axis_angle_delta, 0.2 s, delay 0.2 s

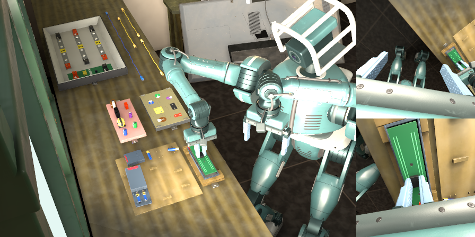R 333 -271 42, 0 0 -100, 82 -57 0, 15. L 416 19 302, 0 0 -100, 0 -100 0, 110. Base. Camera 1337 416 1241, -60 -47 -64, -57 82 -6

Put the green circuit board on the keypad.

right position: 0.0 0.0 -0.8; rotation: -0.25 -0.97 0.00 0.5; gripper: 1.0
left position: 0.0 0.0 0.0
base: 0.0 0.0 0.0
